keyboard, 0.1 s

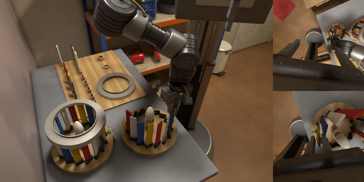R 149 597 533, 0 100 0, -89 0 -46, 20. L 289 214 460, 0 100 0, -99 0 14, 110. Base. Camera 759, 0 68 73, 100 0 0

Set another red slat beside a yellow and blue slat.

-
